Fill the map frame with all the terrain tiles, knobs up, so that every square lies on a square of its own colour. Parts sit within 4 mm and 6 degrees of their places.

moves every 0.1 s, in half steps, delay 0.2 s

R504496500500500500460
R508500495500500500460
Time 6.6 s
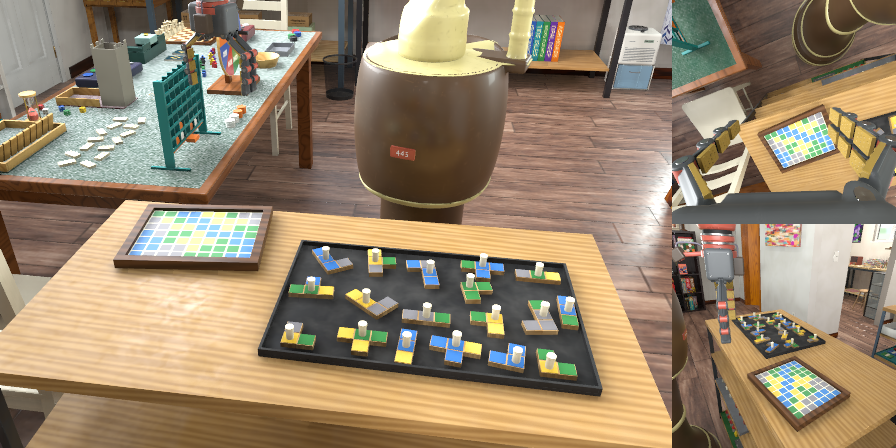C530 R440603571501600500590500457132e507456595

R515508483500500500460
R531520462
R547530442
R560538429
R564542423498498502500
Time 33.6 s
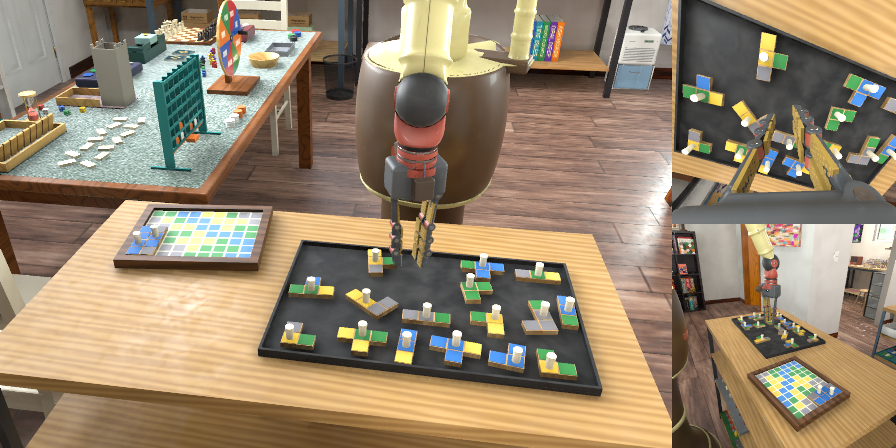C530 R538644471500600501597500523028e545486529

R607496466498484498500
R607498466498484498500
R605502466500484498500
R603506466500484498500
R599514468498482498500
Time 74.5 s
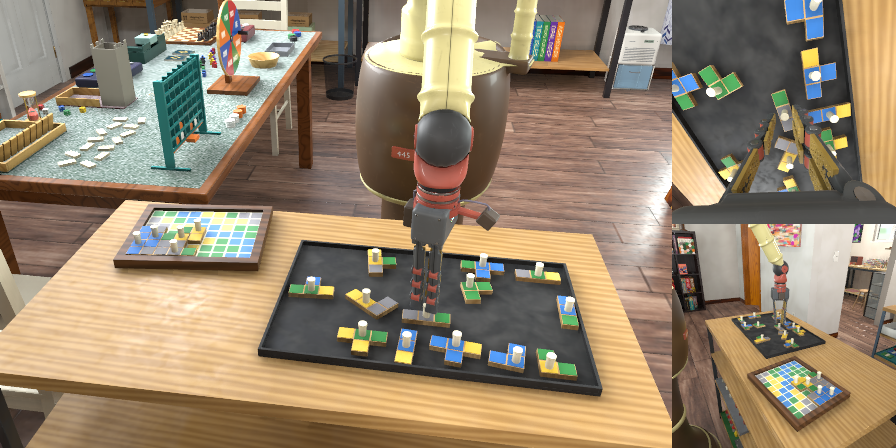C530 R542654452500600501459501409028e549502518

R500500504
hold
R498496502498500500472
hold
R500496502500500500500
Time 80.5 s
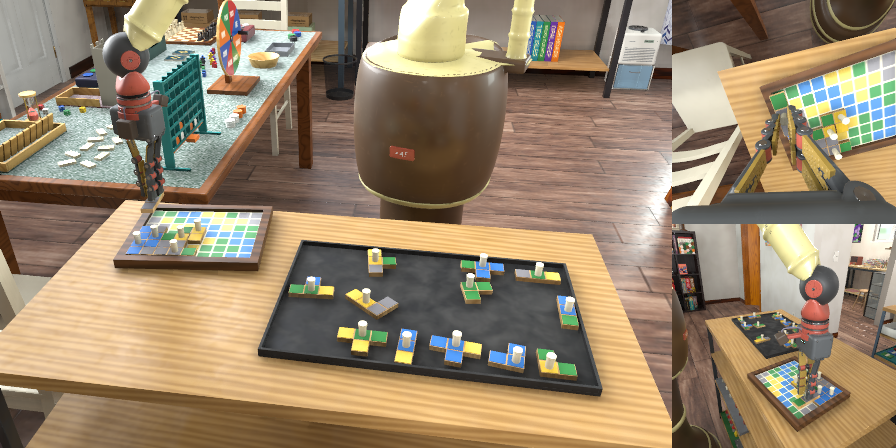C530 R406644533501600500595499468011e473502569

R502514500
R504530500
R504536500
R500528500
R502520502
R502512502
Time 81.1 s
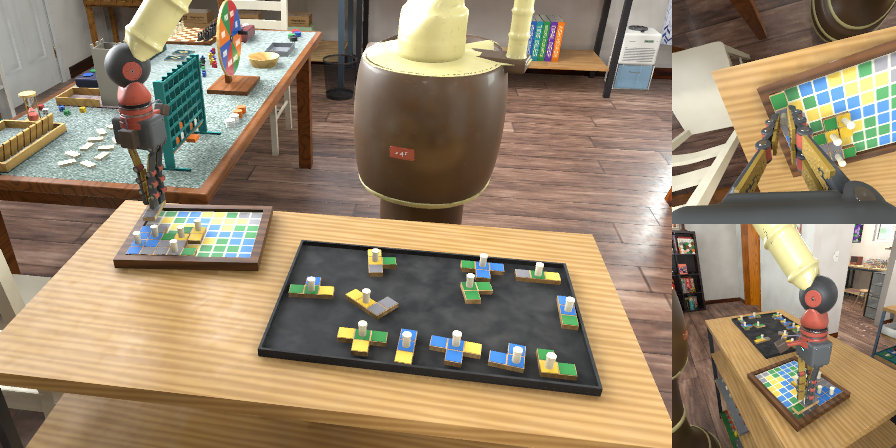C530 R406651533501600500595499468011e471507568

R502506502
R502504502
hold
hold
R502500502500500500513
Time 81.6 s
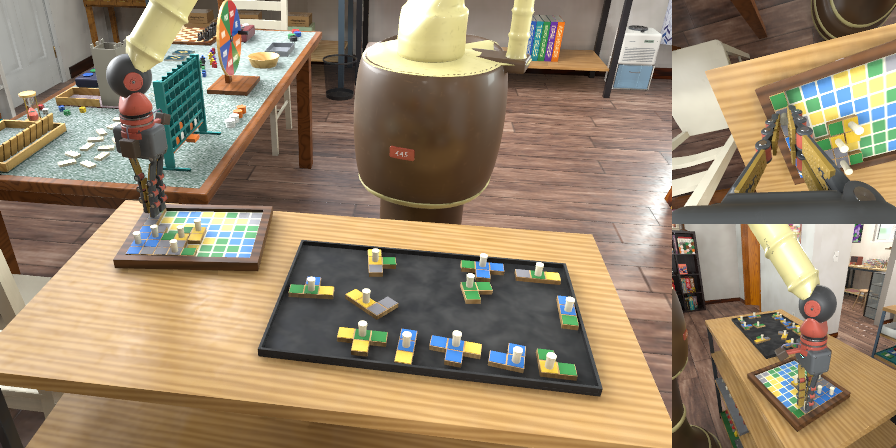C530 R406654533501600500595499468011e471509567

hold
hold
hold
hold
hold
R504488500
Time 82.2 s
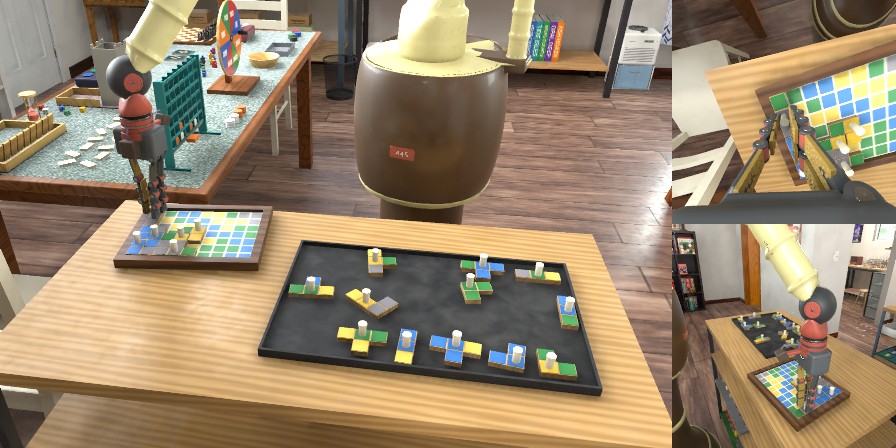C530 R405655533501600500595499468024e471509568

R504478500
R506464498
R514454497
R533456493500500500504
R560468483
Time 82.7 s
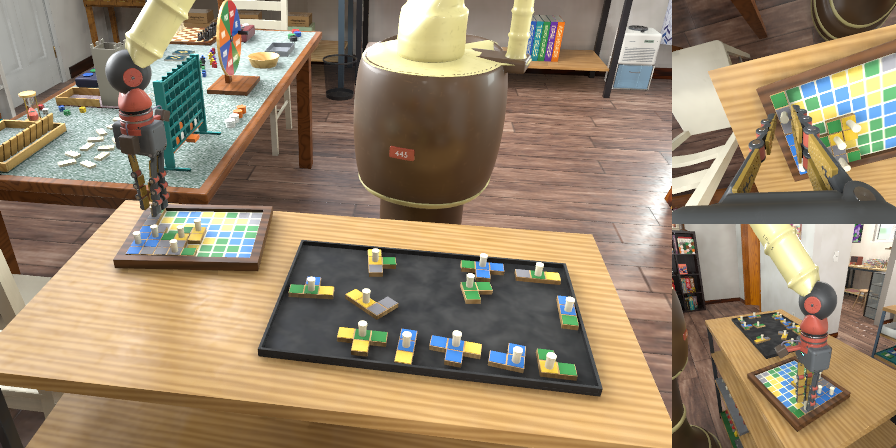C530 R406650533501600500595499468024e473504568

R586482473
R599490468500498500500
R605496466
R605498466
R607498466
